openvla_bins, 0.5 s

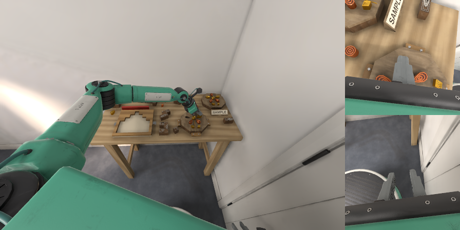R 314 532 584, -7 8 99, 99 -11 8, 30. L 178 -11 787, 65 47 60, 14 70 -70, 0. Base. Head 18 45. Camera 1417, 0 -70 -71

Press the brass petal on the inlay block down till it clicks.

128 128 128 128 128 128 69 128 138 138 128 128 128 0 128 128 128 128 128
